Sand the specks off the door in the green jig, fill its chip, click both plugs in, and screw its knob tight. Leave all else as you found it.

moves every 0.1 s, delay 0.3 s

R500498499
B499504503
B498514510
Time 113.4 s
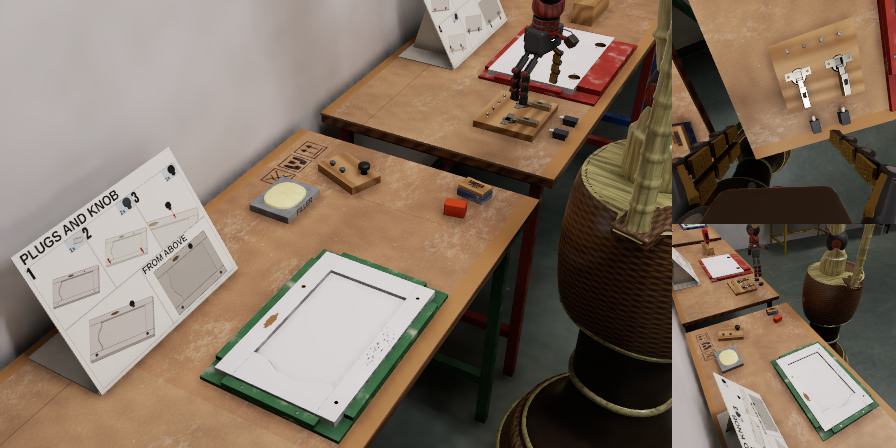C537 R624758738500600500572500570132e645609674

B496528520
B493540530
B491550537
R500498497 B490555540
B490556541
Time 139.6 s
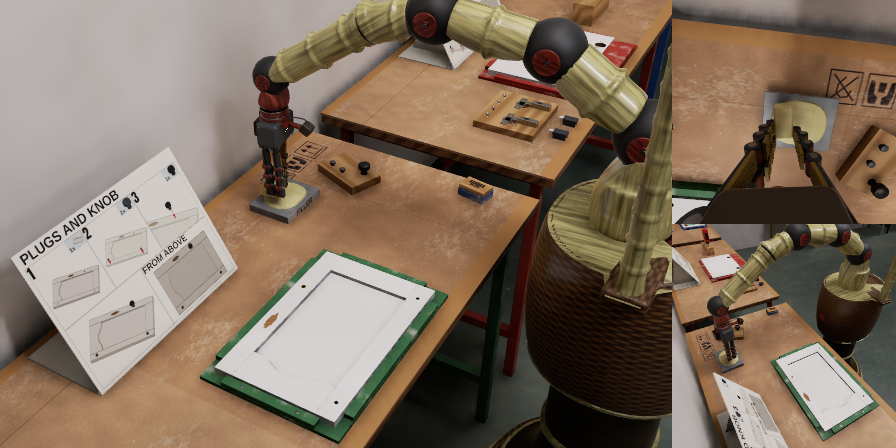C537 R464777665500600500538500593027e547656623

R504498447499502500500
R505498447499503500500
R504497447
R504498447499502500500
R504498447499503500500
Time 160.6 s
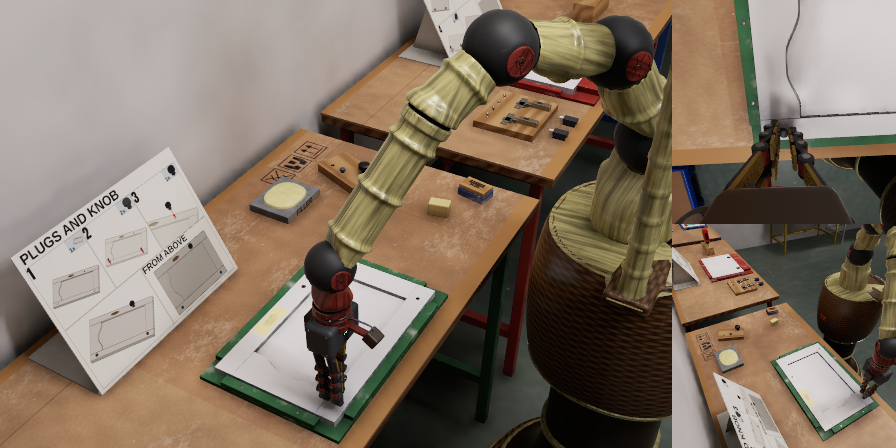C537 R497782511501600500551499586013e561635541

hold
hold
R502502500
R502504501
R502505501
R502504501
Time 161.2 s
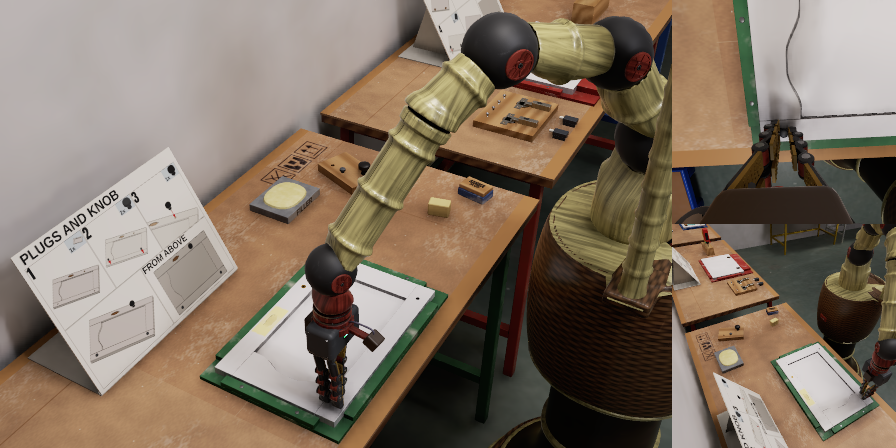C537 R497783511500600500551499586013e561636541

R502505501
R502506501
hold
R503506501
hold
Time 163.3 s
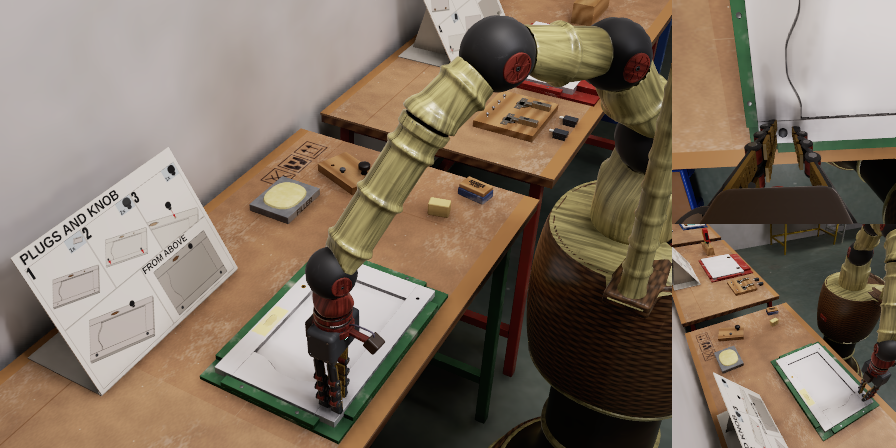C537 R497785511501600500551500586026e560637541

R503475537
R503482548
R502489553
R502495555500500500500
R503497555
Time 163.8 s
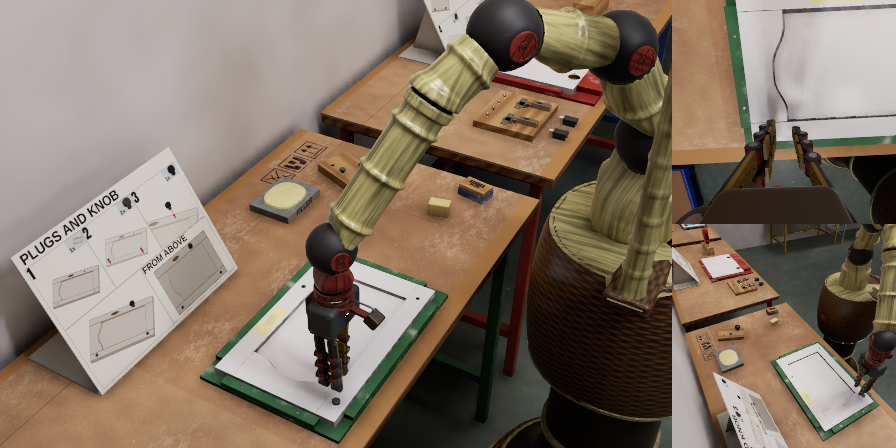C537 R498777517501600500551499586026e563630547

R504498555
R503498556
R503499556
R502498556
R503499556
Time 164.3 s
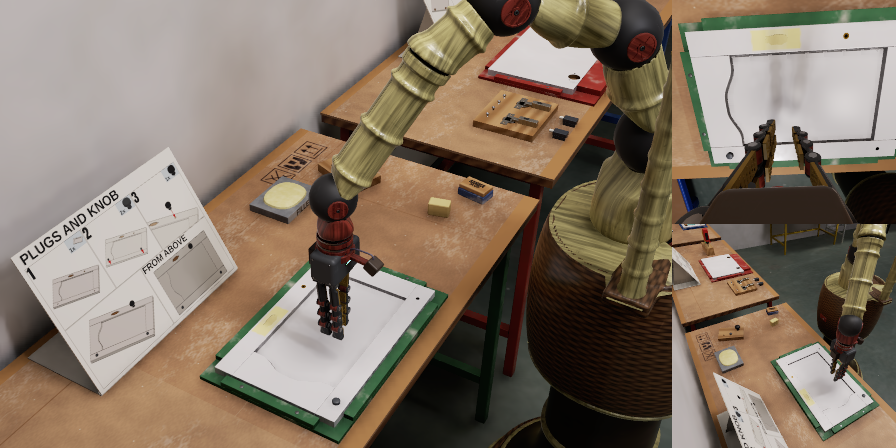C537 R498774549501600499551500586026e564625563

R503499557
R503499556
R502498556
R502499556
R502499556501500500503
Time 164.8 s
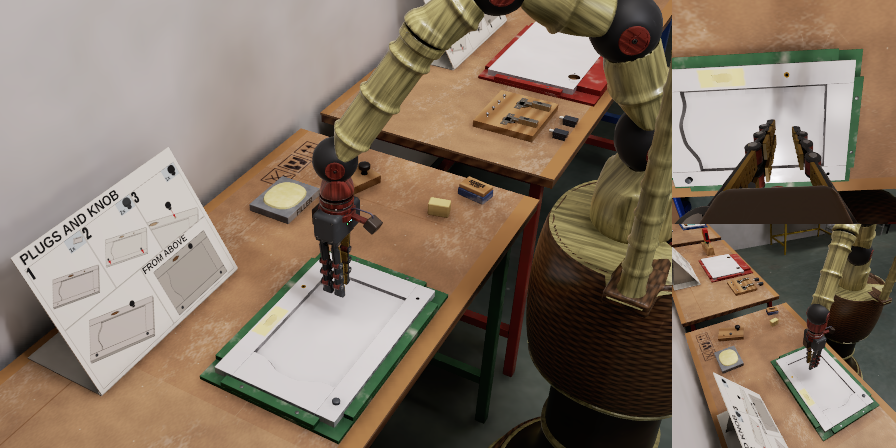C537 R499774579501600499551500586026e565624579

R503499556
R502498556
R502499556
R503499556
R503499556
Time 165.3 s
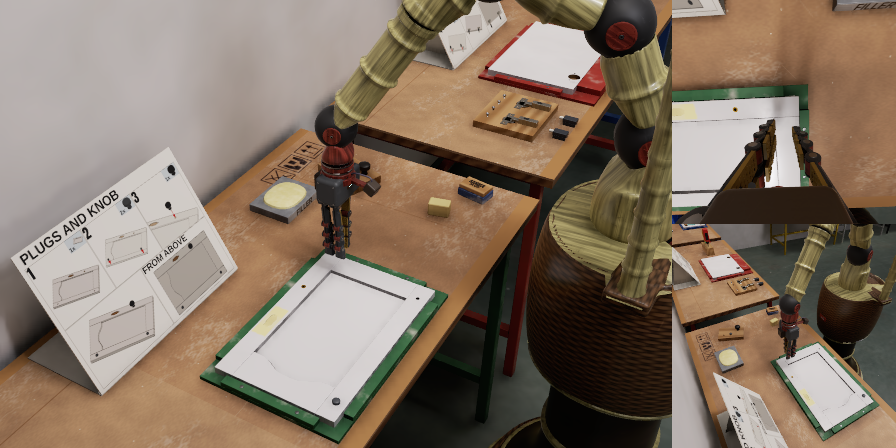C537 R499774609501600499551500586026e565625594

R503499556
R502499556
R502499556
R502499556
R503498556
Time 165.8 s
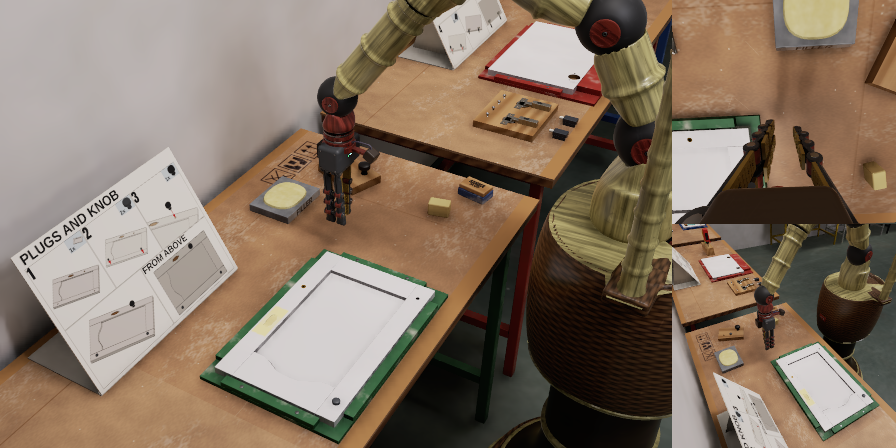C537 R500775639501600499551500586029e565629610

R503499556
R503499556
R503499555
R502499553
R502499546
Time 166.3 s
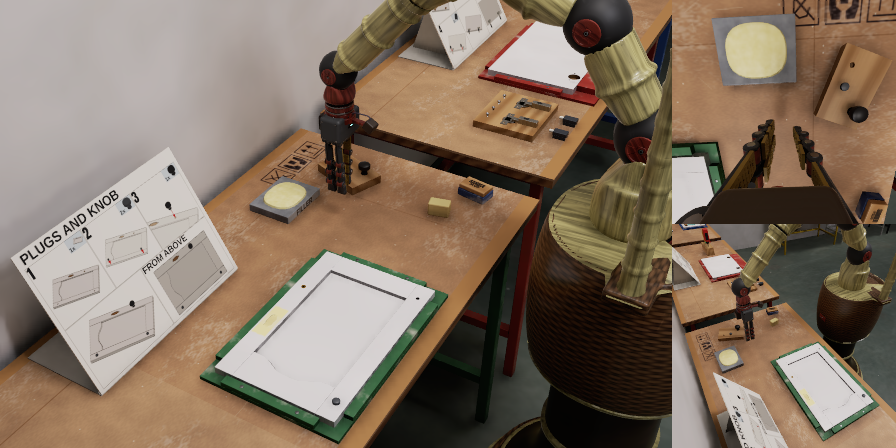C537 R500775669501600500551500586029e566636626

R502499537
R502498526
R502498516
R501498507
hold
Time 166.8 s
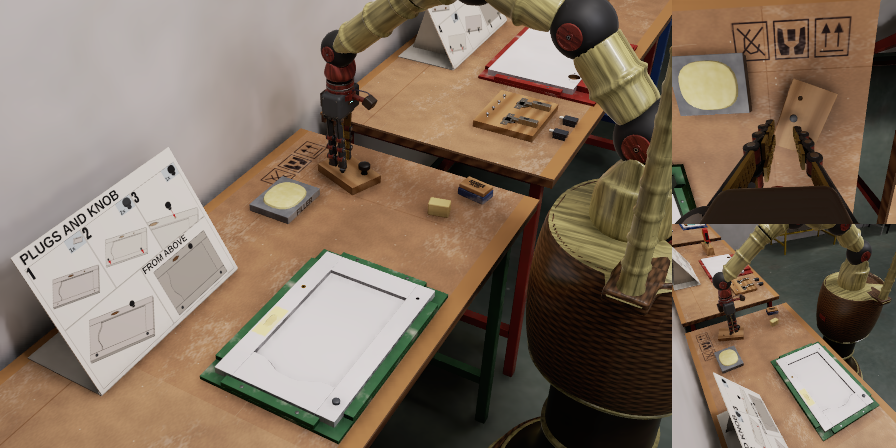C537 R501775695501600499551500586029e566646639

hold
hold
hold
hold
hold
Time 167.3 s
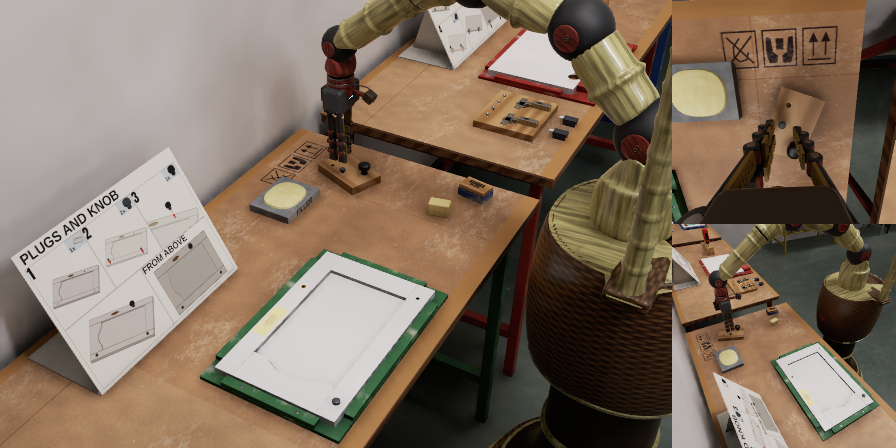C537 R501775700501600500551499586029e567648641

R500498498
hold
R501499499
hold
R501500500499500500497
R501505499
R501511499500500500495
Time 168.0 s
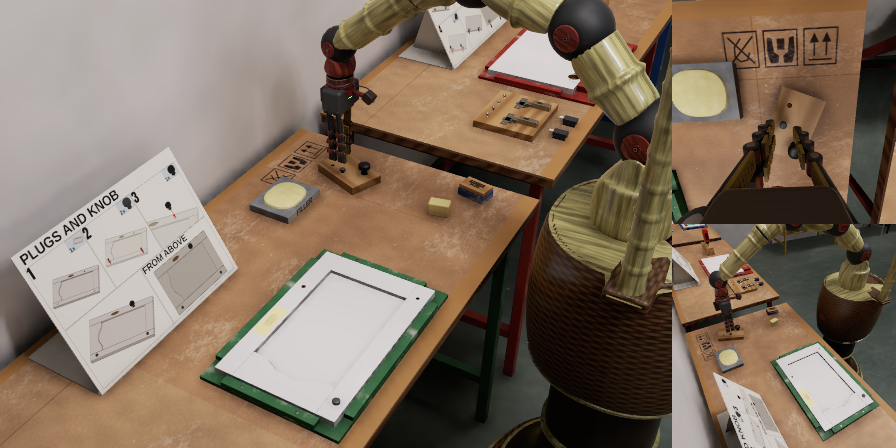C537 R501775699501600500551499586029e566648641

R502515498
R501515498
R501512499
R501507500
R501503500
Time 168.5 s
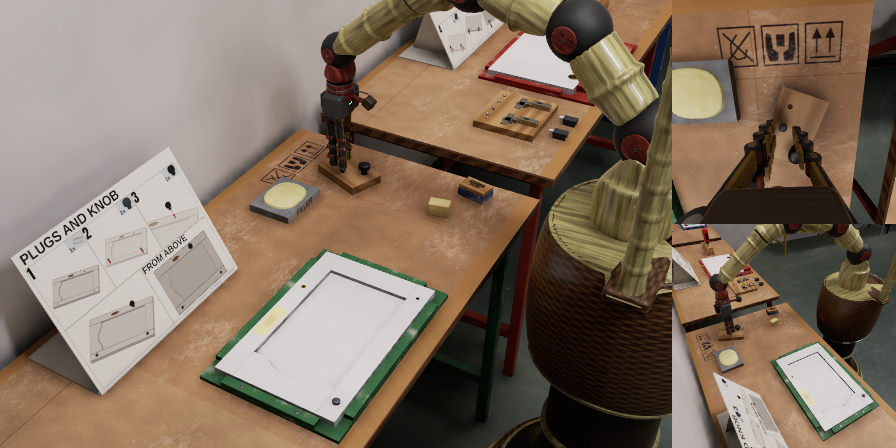C537 R501780699501600500551500586025e565651642

R502500499
hold
R501498499500500501483
hold
R501499499500500500500
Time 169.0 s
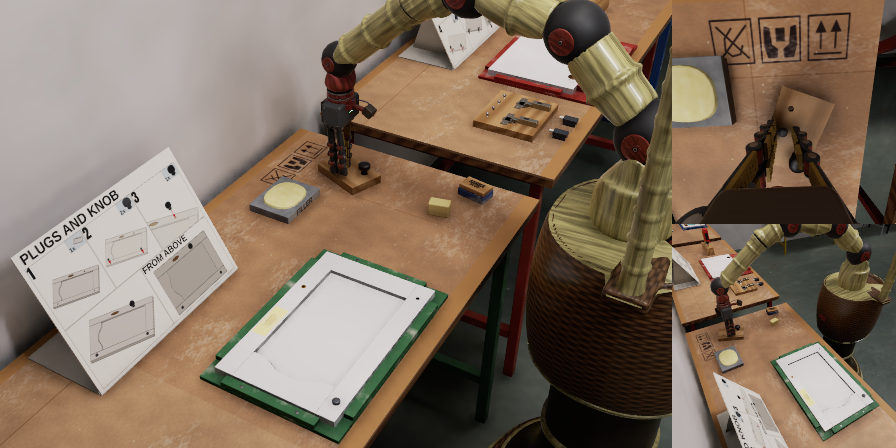C537 R501784699501600500551500586024e565653643

hold
hold
hold
hold
hold
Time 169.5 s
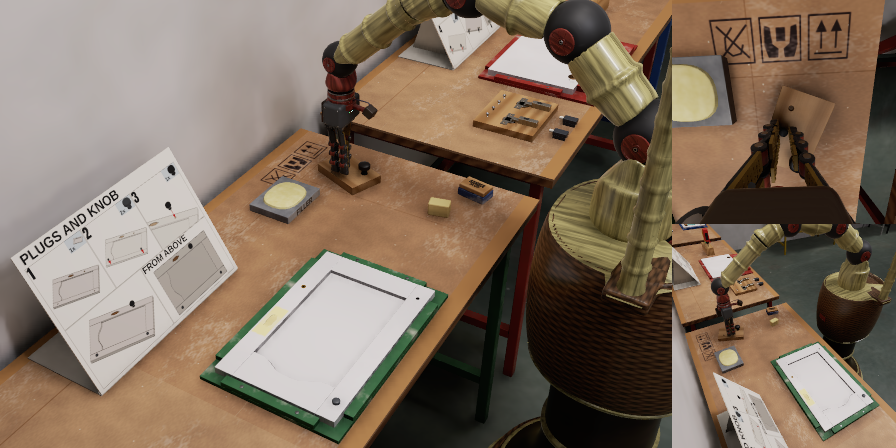C537 R501784699501600500551500586014e565653643

hold
hold
R501488498
R503478494
R507474480
R512479463
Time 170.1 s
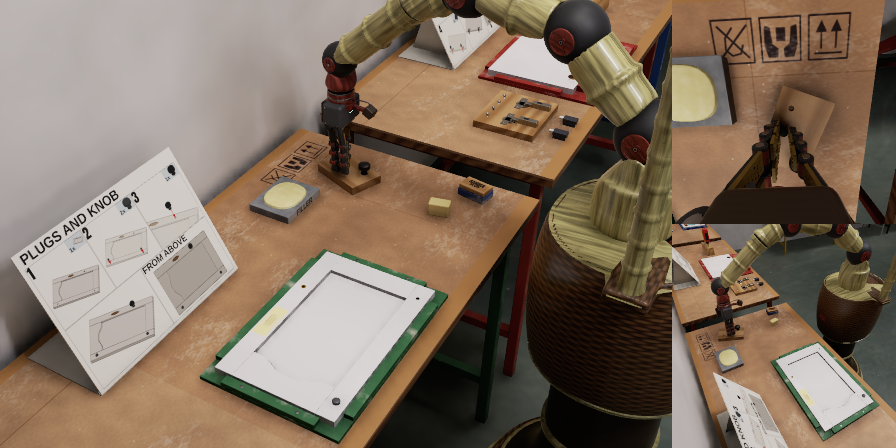C537 R501784699501600500551500586013e565653643

R514485453
R515491449
R516497448
R516499448
R517499448
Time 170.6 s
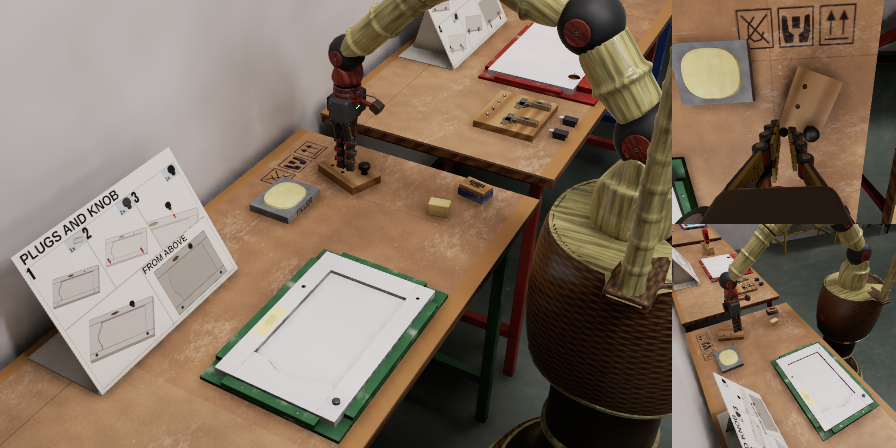C537 R505775686500600501551499586013e569639634

R518499448
R517499448
R517499448
R517499448
R517499448
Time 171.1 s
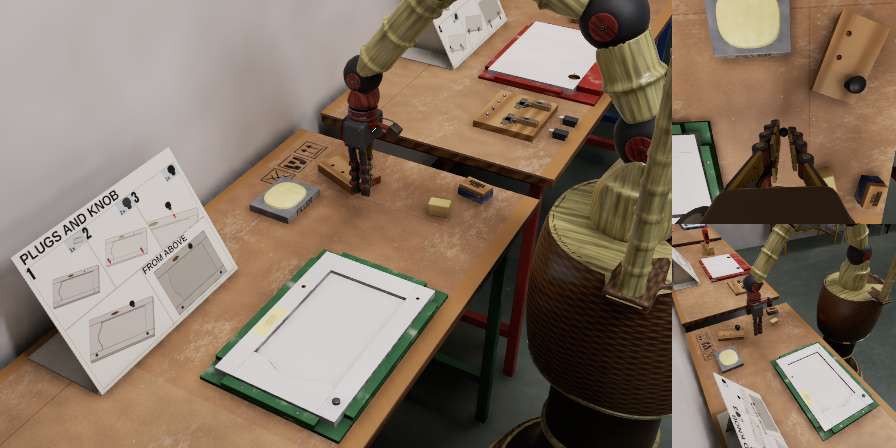C537 R514775658501600501551499586013e573627620

R517499448
R517499448
R517499448
R517499448
R517499448
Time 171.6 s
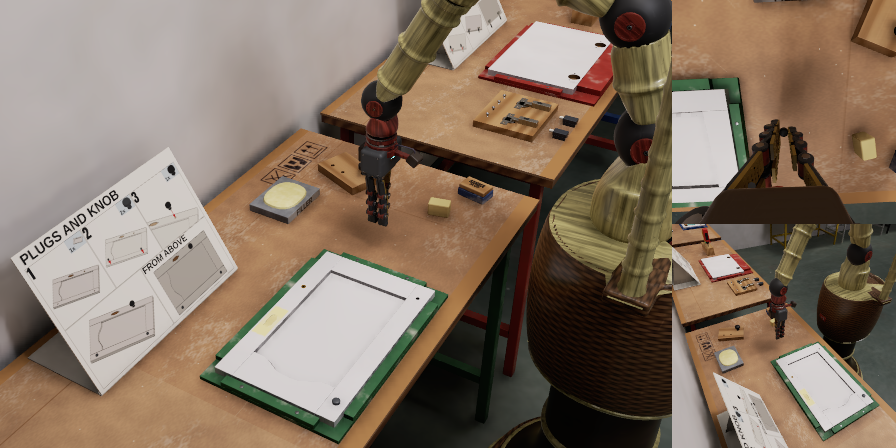C537 R523775630501600501551499586013e576620605

R516499449
R516499450
R516499452
R514499458
R511499466
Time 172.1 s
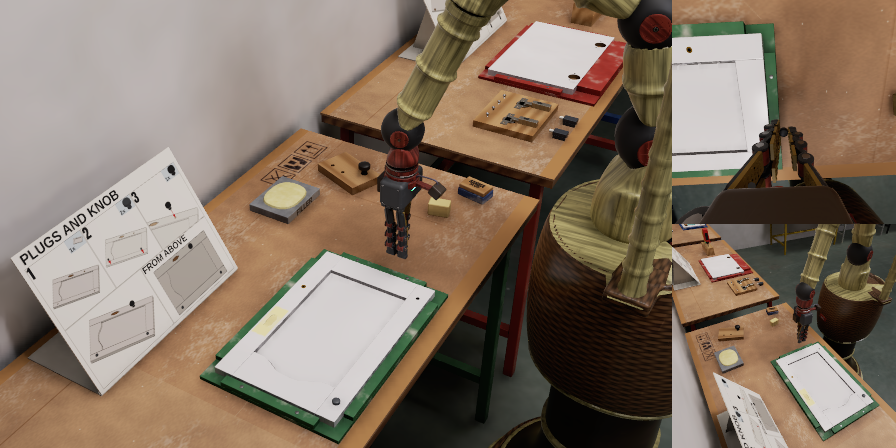C537 R531775602501600501551499586013e580615591

R508499476
R505499485
R503499493
R501498498500500500500
hold
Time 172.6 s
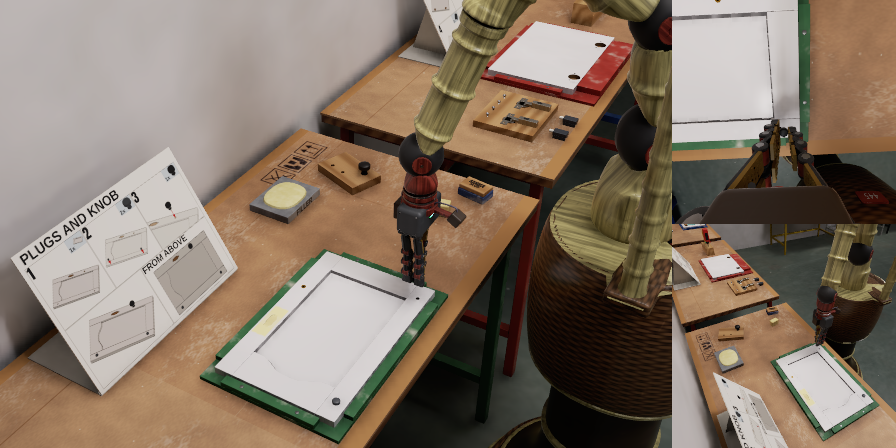C537 R538776582501600500551500586013e583613580

hold
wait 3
R502499501
hold
hold
hold
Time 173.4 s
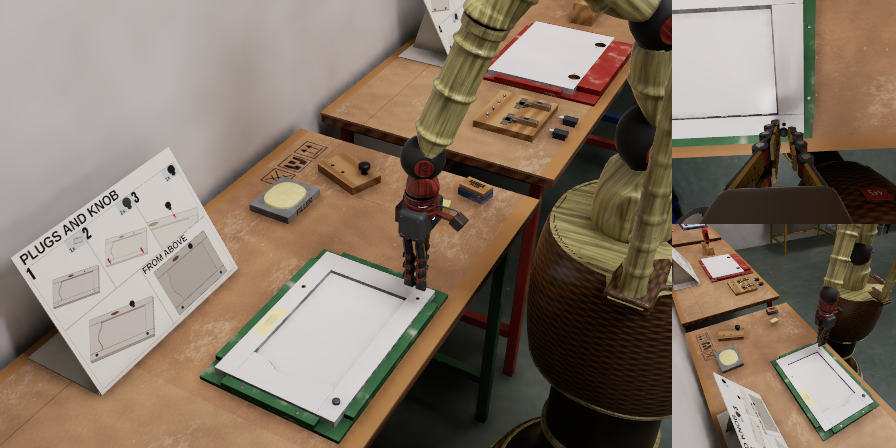C537 R538776580501600500551500586013e583613579

R502506500
R502513500
R502514500
R501509500
R502507500
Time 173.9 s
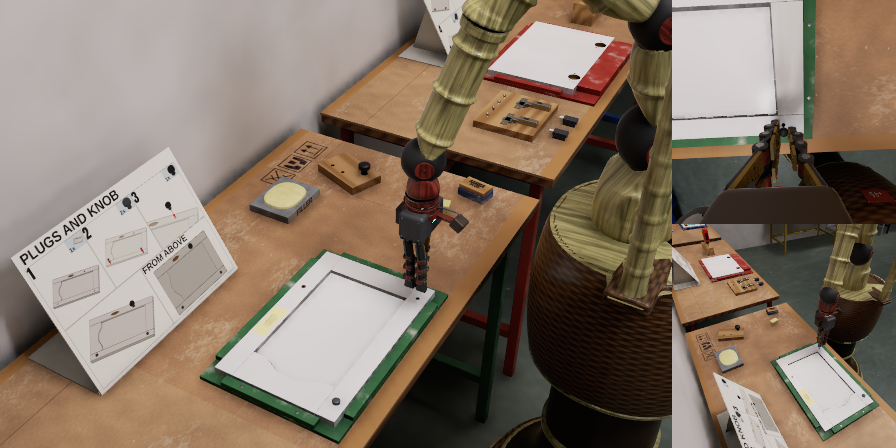C537 R539778580501600500551500586013e582613579

R502505500
R501502500
R501500500
hold
hold
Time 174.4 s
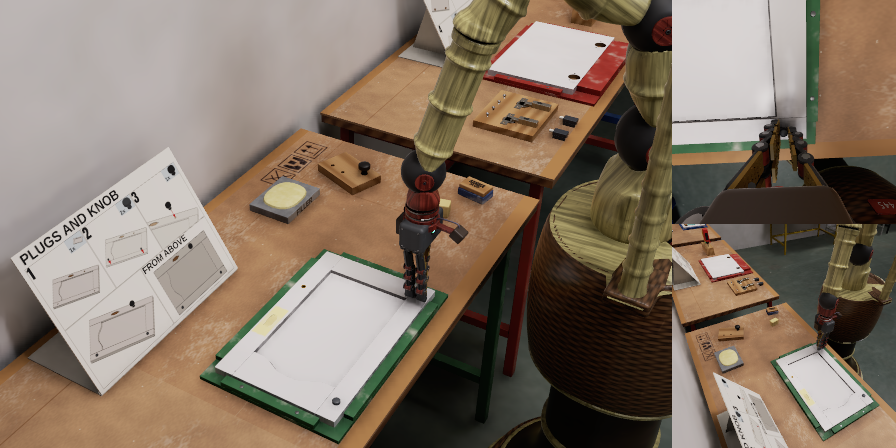C537 R539783580501600500551500586013e578617579

R501501500
R501503500
R501503500
R501503500
R501503500
R501504500
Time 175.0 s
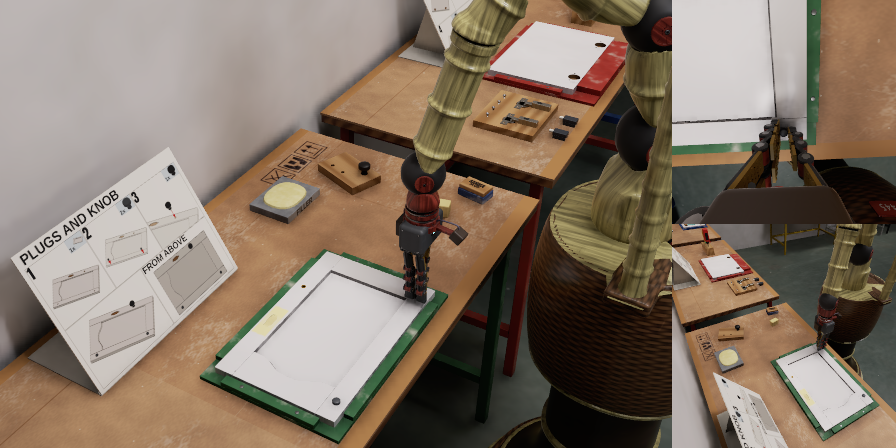C537 R539784580501600500551500586013e577618579

R502504500
R502504500
R502503500
R502503500
R502503500
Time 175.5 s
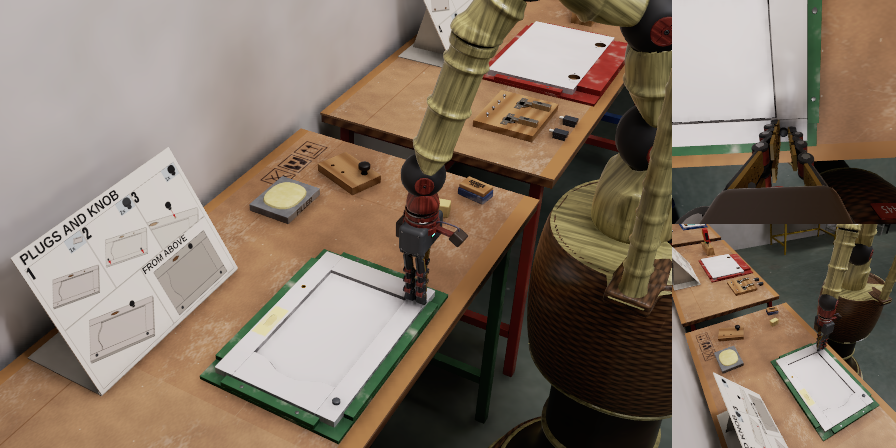C537 R539785580501600500551500586013e576619579

R502504500
hold
R502504500
hold
hold
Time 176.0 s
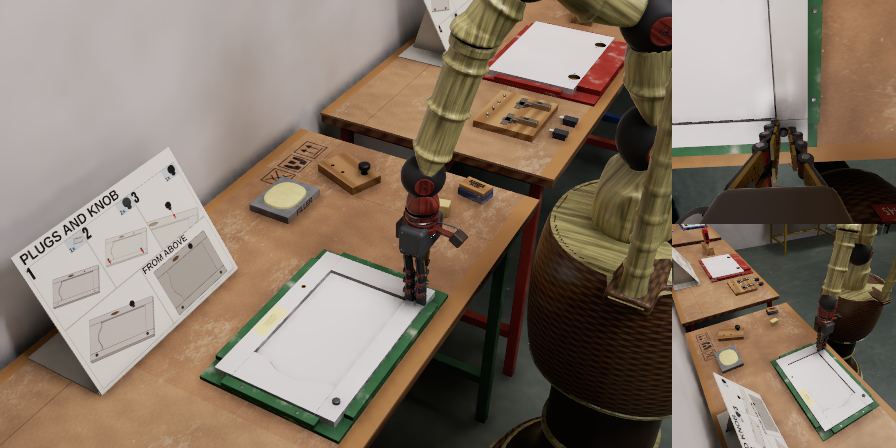C537 R539785580501600500551500586013e576619579

R502502500
R502500500500500500514
hold
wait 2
R502499500
hold
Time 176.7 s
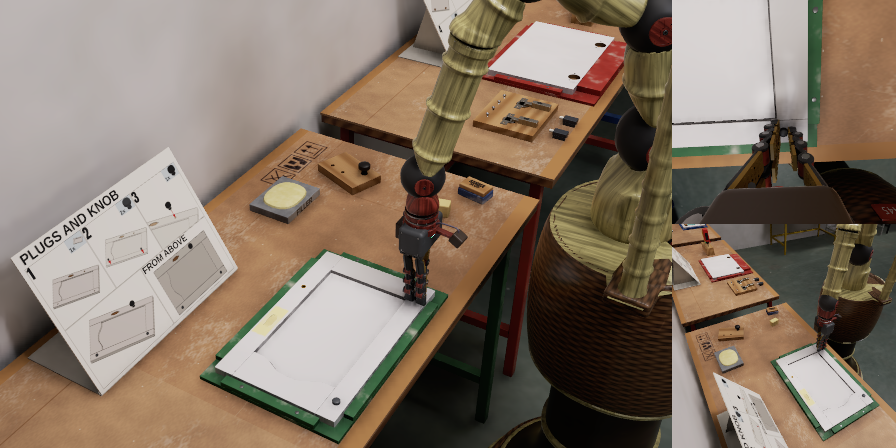C537 R538785580501600500551499586013e576619579

R502498500
R501489502500499499500
R500479506500497500500
R497473519499492500500
R495474532499488500503
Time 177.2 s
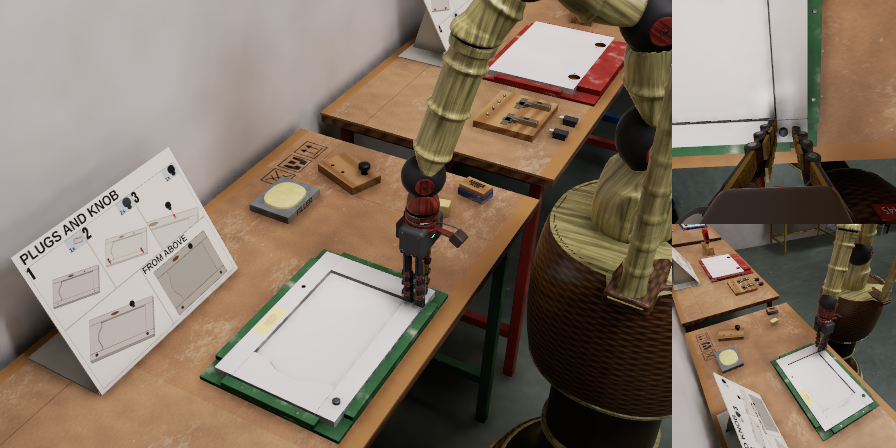C537 R539785580501600500551500586026e576619579

R493481541500484500500
R492488544501482500504
R492493545501481500500
R491495546501481500505
R491497547501481500500
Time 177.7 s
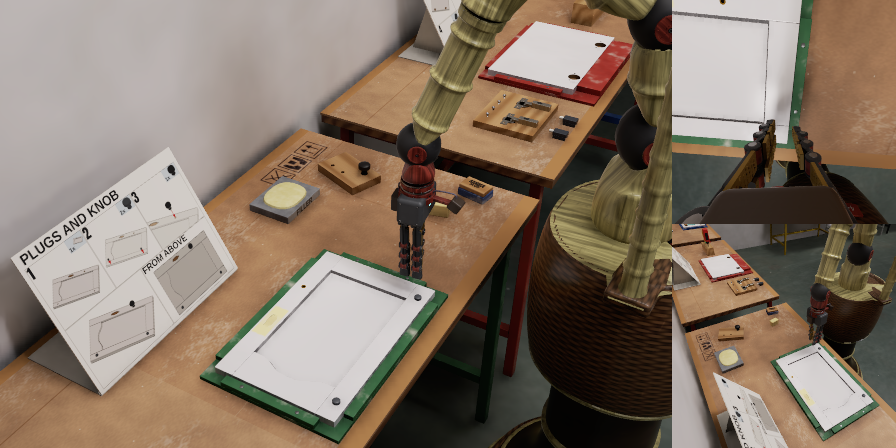C537 R537775589501600499539500592027e583612585

R492499548500481500500
R492500548500480500500
R492500548501480500503
R492500547501480500500
R491499547501481501500
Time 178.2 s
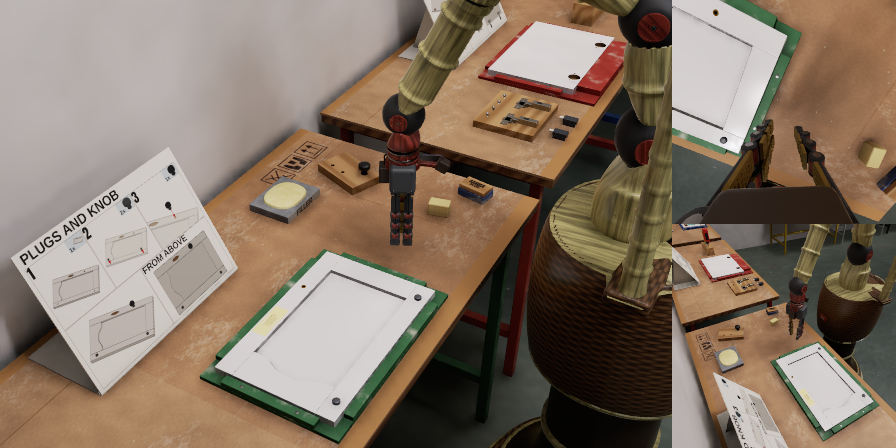C537 R532772613501600500506500600033e582614598

R491499547501481501500
R491500548501481501504
R492500548501480500500
R492500548501480500500
R492499547501481500500
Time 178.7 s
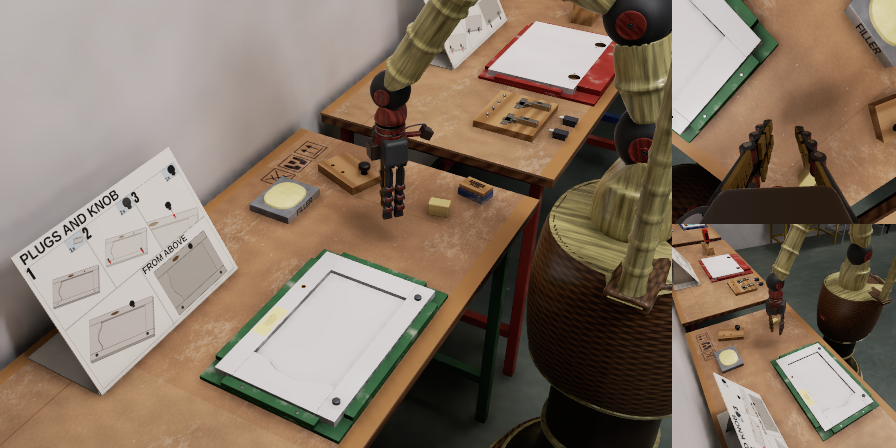C537 R526773641501600500467501594036e579619611

R492499547501481501503
R491499547501481501500
R492500546501481501500
R492499546501481501500
R492499544501482501503
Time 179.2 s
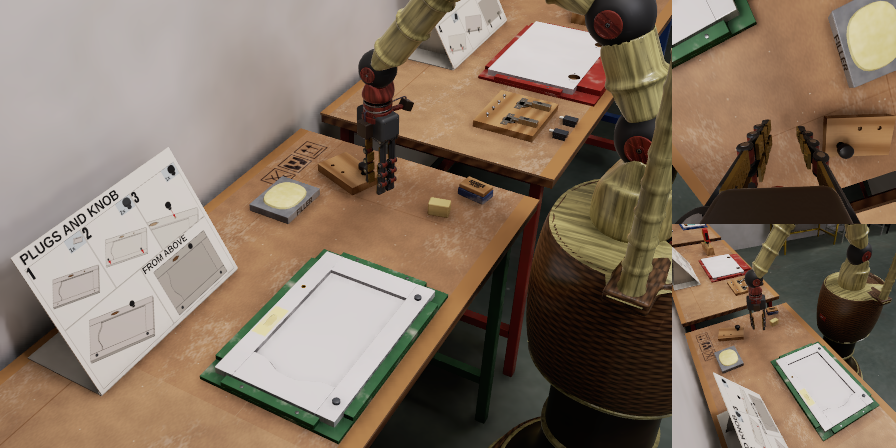C537 R521773667501600500435501576043e577626624

R493499538501484500500
R495499531501487500500
R496499521501491500500
R498498514501494501500
R500498506
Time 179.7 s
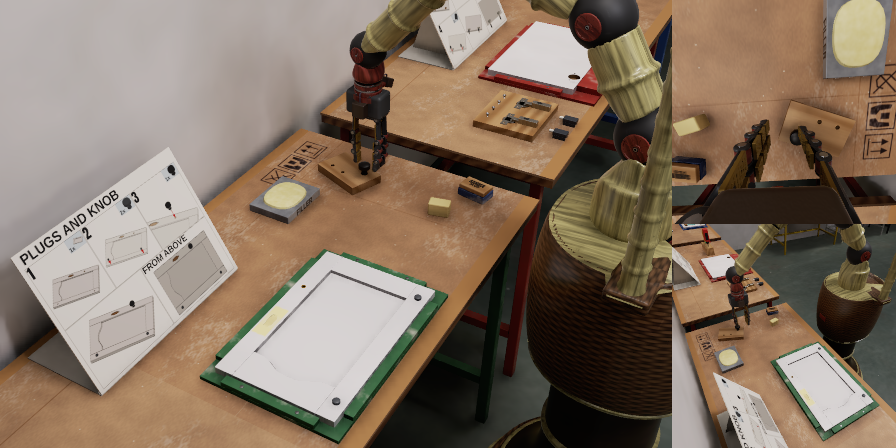C537 R516774688500600500415500553046e574636636

hold
R500499499500500500500
R500499499
hold
hold
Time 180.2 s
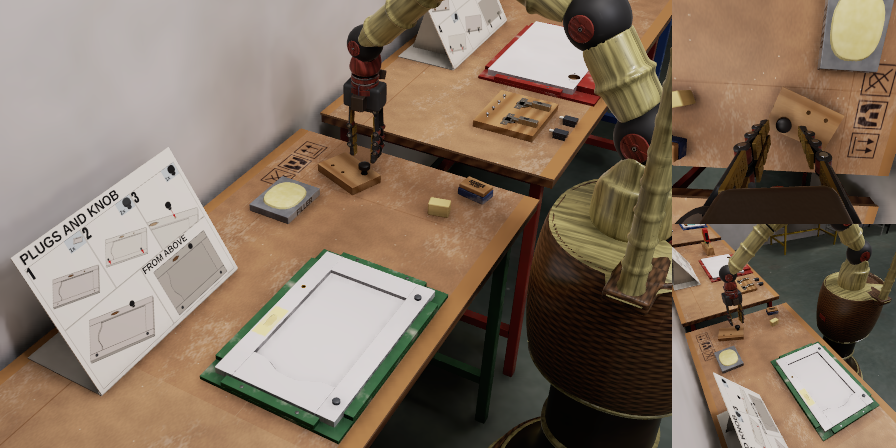C537 R515773697500600501409500542046e574639640

hold
R501498498
hold
hold
hold
R500505499500500500497
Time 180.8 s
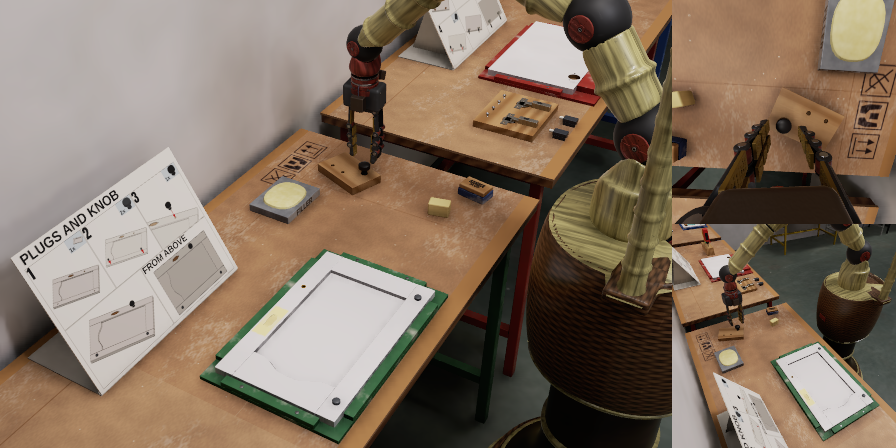C537 R514774697500600501409500542046e574639640

R500512499
R501516499
R501514499
R501511499
R501508499
R500503500
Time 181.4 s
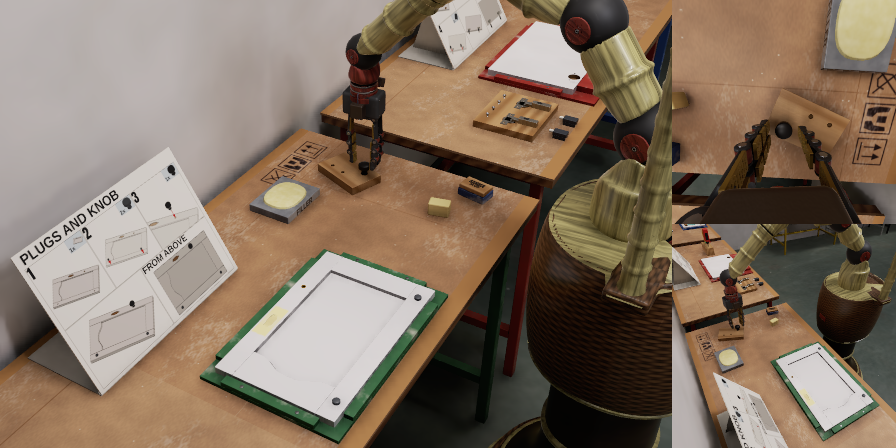C537 R514779697500600501409500542043e573642641

hold
hold
R501498499500500500476
hold
hold
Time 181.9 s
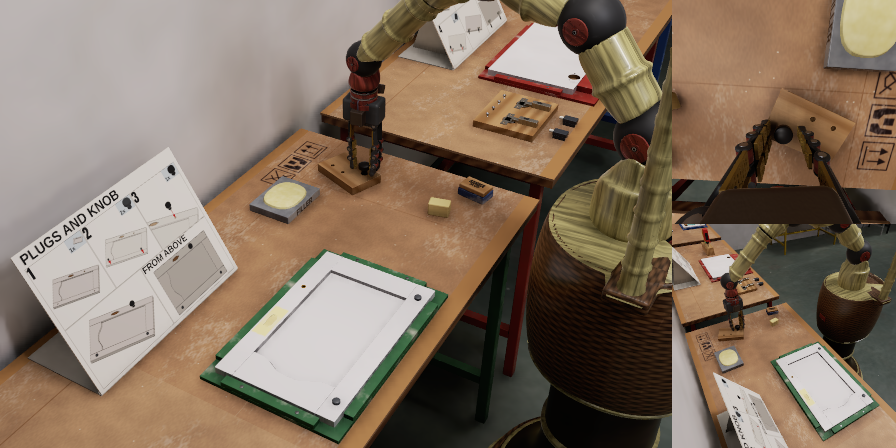C537 R514783697500600501409500542043e572644642

hold
hold
hold
hold
hold
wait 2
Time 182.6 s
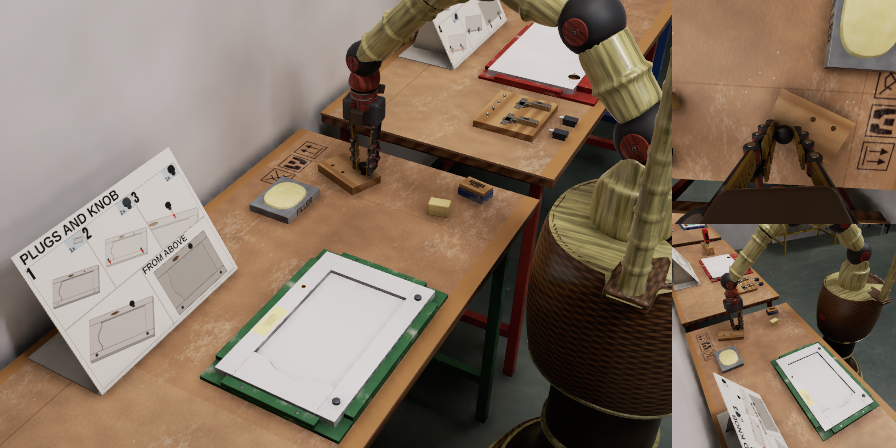C537 R514783697500600501409500542029e572644642

hold
hold
R501488499
R500478497500499500500
R496470486501494500500
R493471473500489500500
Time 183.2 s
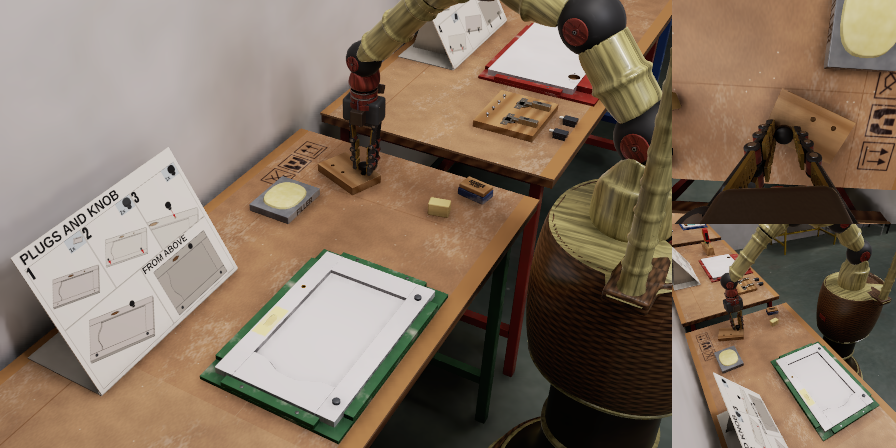C537 R514783697500600501409500542028e572644642

R489476464500485500500
R487484460499483500500
R486492458499483500500
R486494458499482500500
R488497457500482500500
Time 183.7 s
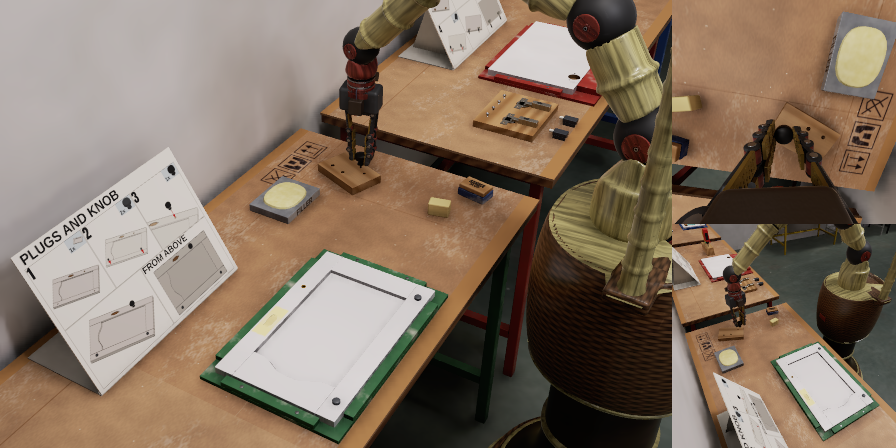C537 R511770687500600502404499529028e573634634

R487497457500482500500
R487498456499481500500
R487498456499481500500
R487500456499482500500
R487499457499482501500
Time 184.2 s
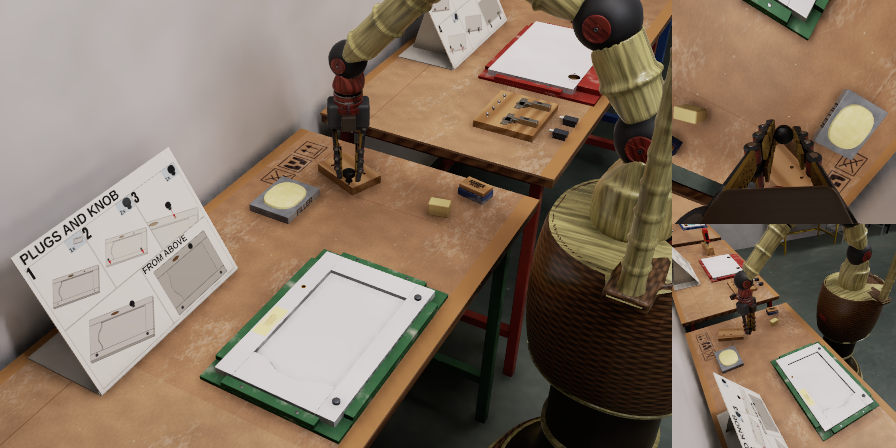C537 R504768665500600502400500496028e570629621

R487499457499481501500
R487499456499481500500
R487499456499482500500
R487499457499482500500
R487499457499481501500
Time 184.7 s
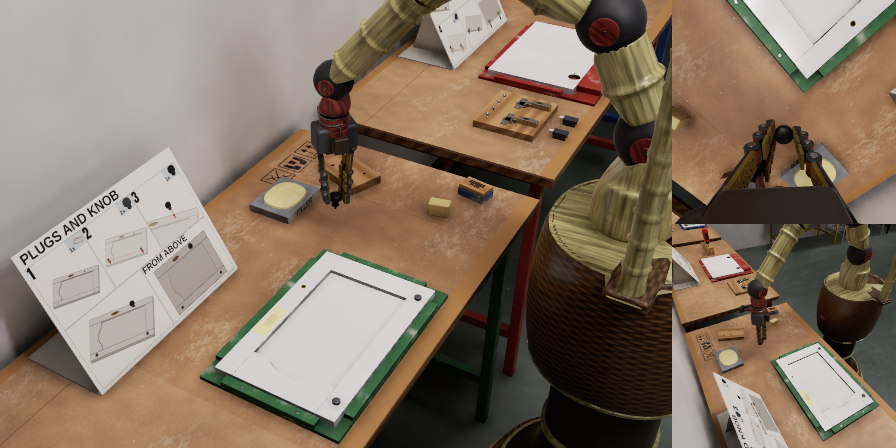C537 R497768643499600501406500466028e566627610

R487499457500481501500
R487499456500481500500
R487499456499482500500
R487499458499482500500
R488499460499483501500
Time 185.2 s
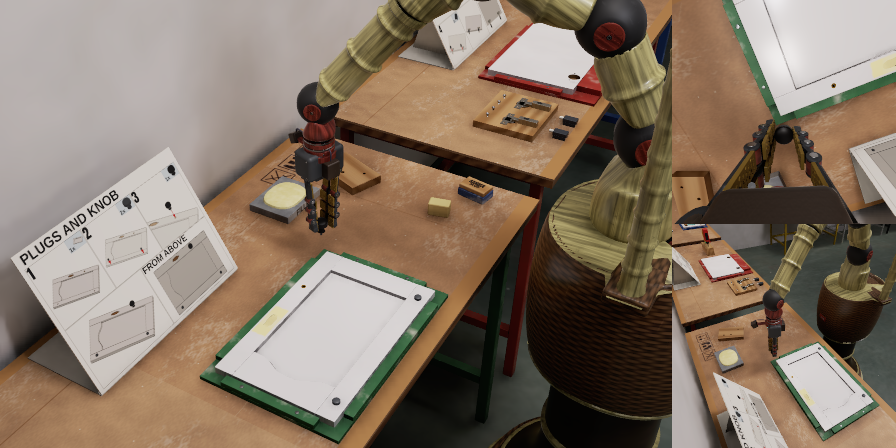C537 R489769620499600501424500435028e562627598

R490498466499485501500
R492498472499488500500
R495498481499492500500
R497499488499495501500
R499499494499497501500
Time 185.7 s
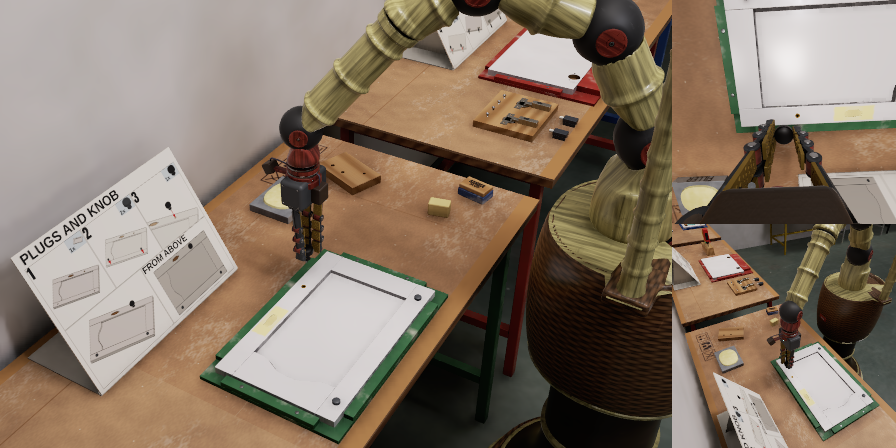C537 R482770597499600501449500414028e559628587

R501498498500499500500
hold
hold
hold
hold
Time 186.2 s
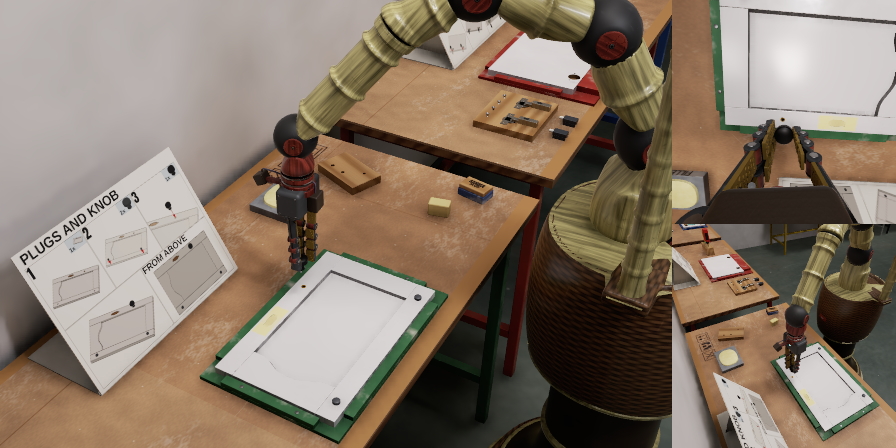C537 R480770589499600500459499409028e558629584

hold
R502498501
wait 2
R501498501
hold
R502502500
R503510500
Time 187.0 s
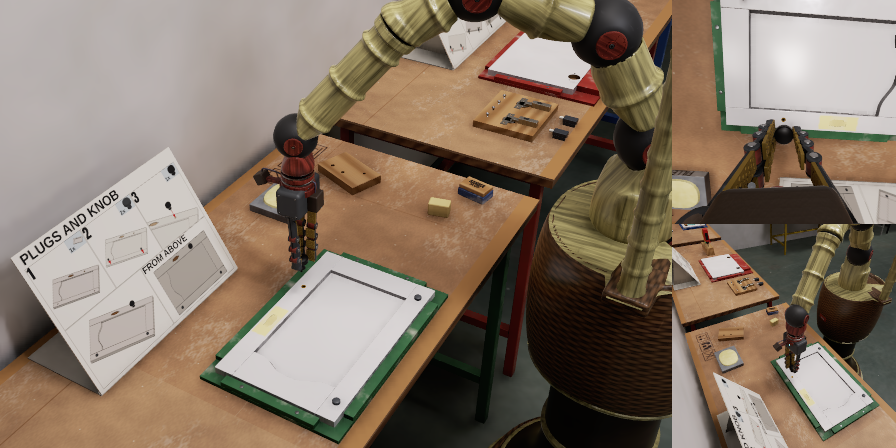C537 R480769590499600500459500409028e558629584

R503516499
R503518500
R503514500
R502510500
R502506500
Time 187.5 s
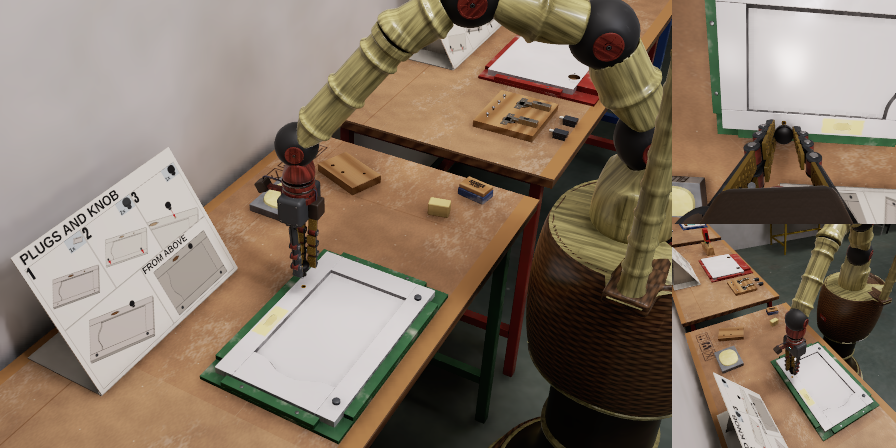C537 R480775590499600500459500409028e556631584

R502506500
R501504500
hold
hold
hold
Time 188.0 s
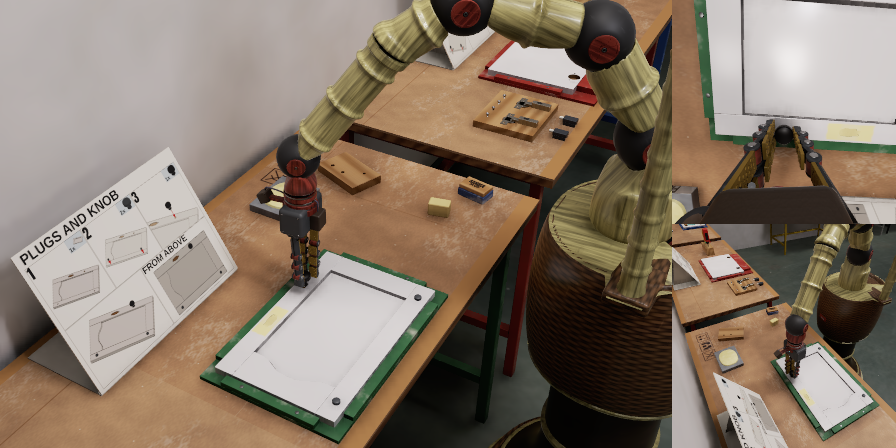C537 R481781590499600500459500409028e554635584

R501499500
R501501500500503501500
R501501500500522501500
R501501500500543500500
R501501500500554500500
R501501501500556500500
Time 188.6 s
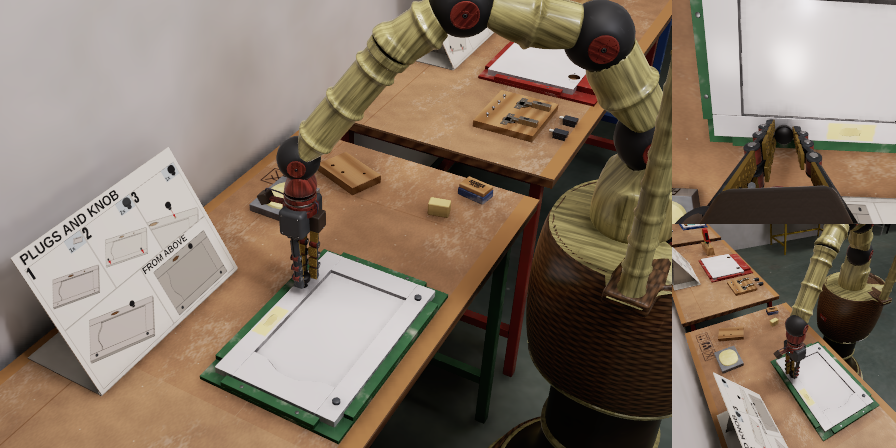C537 R481781589499600500457500410028e553636584

R502501501500556500500
R502501501500556500500
R502501501501557500500
R502501501501557500500
R502501501500556500500
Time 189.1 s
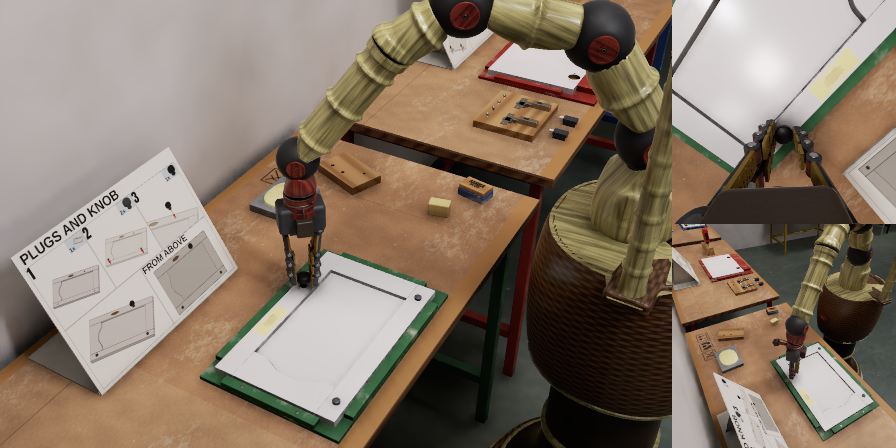C537 R480781589499600501403499477028e553636584

R502501501500556500500
R503501500500556500500
R503501500500556500500
R503501500500556500500
R503501500500557500500
